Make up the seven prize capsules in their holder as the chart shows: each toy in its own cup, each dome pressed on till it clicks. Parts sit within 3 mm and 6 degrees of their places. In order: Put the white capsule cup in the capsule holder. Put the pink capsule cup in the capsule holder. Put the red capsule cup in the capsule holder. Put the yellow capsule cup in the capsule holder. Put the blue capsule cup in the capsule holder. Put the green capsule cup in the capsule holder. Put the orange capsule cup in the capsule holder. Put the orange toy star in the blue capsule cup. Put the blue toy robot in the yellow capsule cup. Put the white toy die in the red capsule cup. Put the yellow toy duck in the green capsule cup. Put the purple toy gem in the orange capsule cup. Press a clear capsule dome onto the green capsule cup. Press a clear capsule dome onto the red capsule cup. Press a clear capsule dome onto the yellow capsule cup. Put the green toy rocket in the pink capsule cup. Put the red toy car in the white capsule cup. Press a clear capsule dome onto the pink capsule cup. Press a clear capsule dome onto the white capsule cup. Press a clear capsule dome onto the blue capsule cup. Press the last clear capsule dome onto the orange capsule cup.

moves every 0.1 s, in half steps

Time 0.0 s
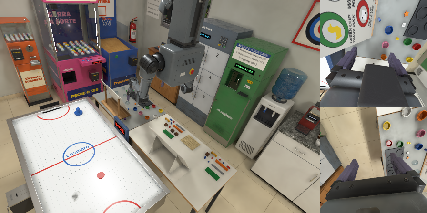C537 R549760700500600500424500434094e590713619 L463777643500600500576500565094e491710558

hold
hold
Le492500500
hold
Le483496503
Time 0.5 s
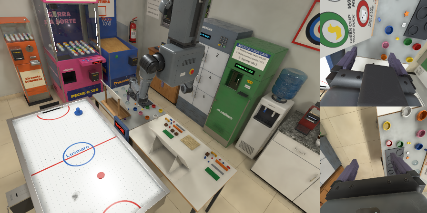C537 R548760700500600500424500434094e590713619 L463778643500600500576500565094e490710558

hold
Le480496507
Le478494510
Le477492512
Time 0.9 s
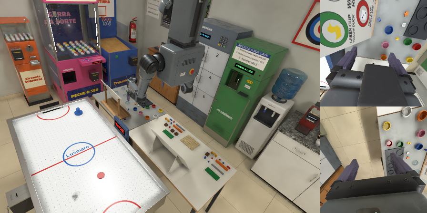C537 R549760700500600500424500434094e590713619 L463777643499600500576501566094e485709559

Le477492514
Le475492516
Le473490515
Le468486516
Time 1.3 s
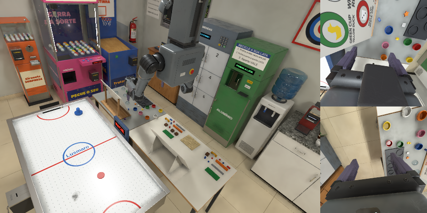C537 R549760700500600500424500434094e590713619 L463777643500600500576500566094e479707562

Le466484516
Le464482518
L500500500e460480517
Le458478517
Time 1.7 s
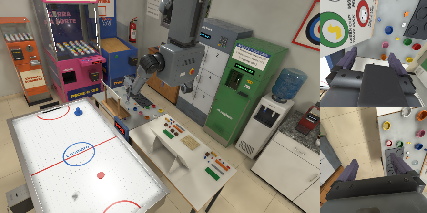C537 R549760700500600500424500434094e590713619 L463777643499600500576500566094e471703565

Le456476516
Le456474516
Le458472517
L500500500e458470517
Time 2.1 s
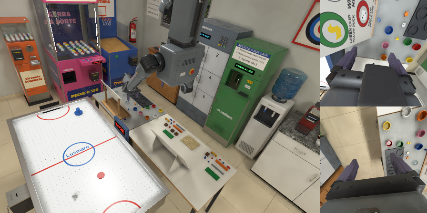C537 R549760700500600500424500434094e590713619 L463778643499600500575501566094e462697568

Le460468517
Le462468517
Le464466518
Le466464518
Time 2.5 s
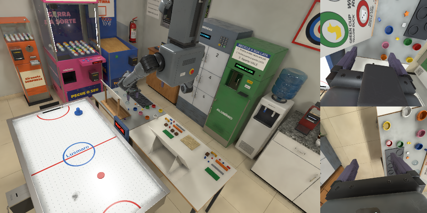C537 R549760700500600500424500434094e590713619 L463778643499600500575501566094e453690571

Le470464521
L500498500e470464519
L496480497504500503500e469472502
L489456494507500505500
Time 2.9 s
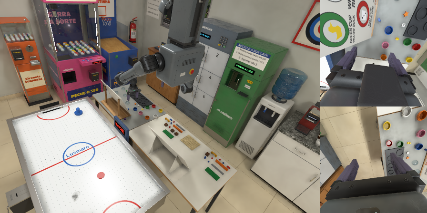C537 R549760700500600500424500434094e590713619 L463777643499600500575501566094e446683574

L477434481513500508500
L465418471516500513500
L454416461517500515500e440470432
L449420456517500515500e440462428
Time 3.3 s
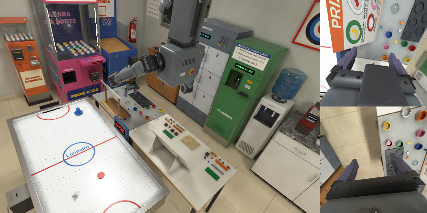C537 R549760700500600500424500434094e590713619 L456759637489599512575500566094e435679561

L446424449517500515500e448462419
L446430443517500515500
L442434440515500515500
L441438436515496515500
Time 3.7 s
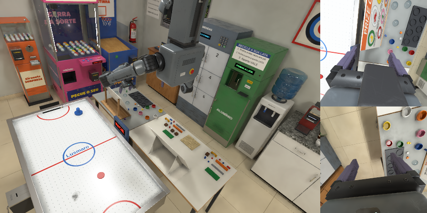C537 R549760700500600500424500434094e590713619 L444743625478594525575500566094e425670542

L441440434515490515500
L444442430514482513500
L442444428514478513500
L443446426512478514500
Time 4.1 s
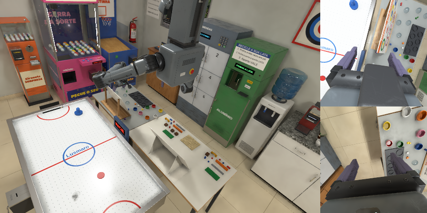C537 R549760700500600500424500434094e590713619 L431730609465588532567500574094e421661521

L443448424510478514500
L443450422510478514500
L446452419510476514500
L448454417508476512500
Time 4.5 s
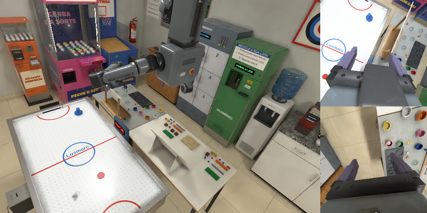C537 R549760700500600500424500434094e590713619 L420720594452582531555500584094e423648503

L448454417506478511500
L451454415504478511500
L453456414504478509500
L454458410504478509500
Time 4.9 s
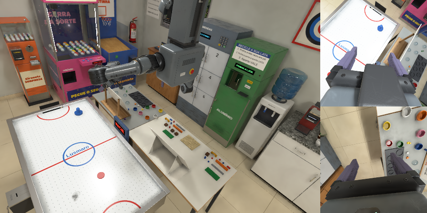C537 R549760700500600500424500434094e590713619 L408709573439576525537500593094e429631486

L456458408502478509500e555416437
L458460409503478507500e560426440
L458462407501478504500e565426449
L461462403499478504500
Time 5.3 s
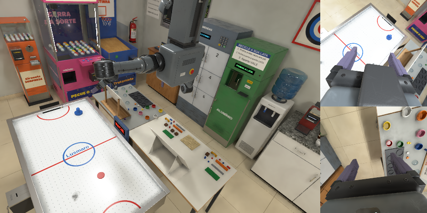C537 R549760700500600500424500434094e590713619 L399700552432572515521500598094e442614473

L465462404499478504500
L467464404502478502500
L469466403502478500500
L470466399500478500500
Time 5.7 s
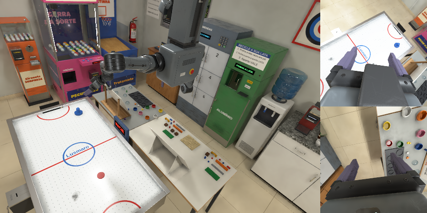C537 R549760700500600500424500434094e590713619 L392693534429571505506500600094e458600466

L472466399500478500500
L476468400500476500500e560472485
L480470399498476500500e556478486
L481470397498478500500
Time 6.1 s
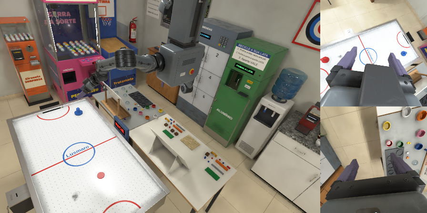C537 R549760700500600500424500434094e590713619 L387685511430571492489500599094e472593463

L483470397500478500500
L485472397500478500500e547490490
L489472396500478500500e543500490
L491474395500478500500
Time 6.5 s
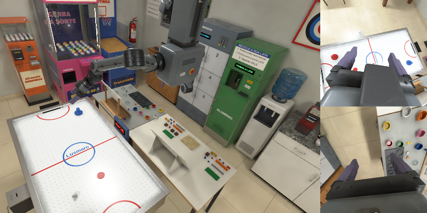C537 R549760700500600500424500434094e590713619 L383678485433571479470500596094e482590461

L496476393500476500500
L498474394500476500500
L500474394498478500500
L501476394498478500500
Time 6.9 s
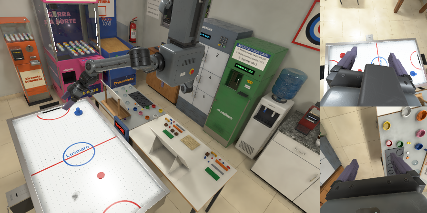C537 R549760700500600500424500434094e590713619 L382673465437571469456500590094e488589461

L505478395500478500500
L509480396500478500500
L512480392500476500500
L514480393500476502500
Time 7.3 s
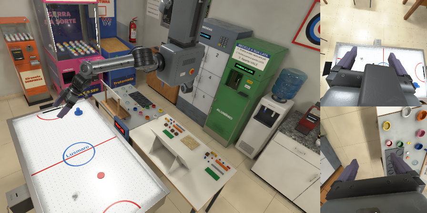C537 R549760700500600500424500434094e590713619 L384668438444571458440500580094e491588461

L518480395500478500500
L521482398498478500500
L519484410498480500500
L515490430500484500500
